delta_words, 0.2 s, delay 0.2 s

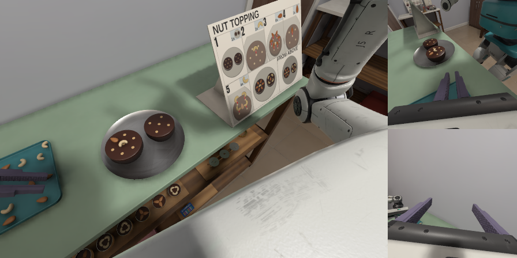R -28 15 331, -89 7 44, 44 -4 90, 128. L -348 377 133, 77 60 21, 26 0 -97, 17. Camera 444, 0 80 60, 100 0 0

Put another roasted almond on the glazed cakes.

R right 0 tipaway 0 L left 20 down 12 near 20 ccw 3
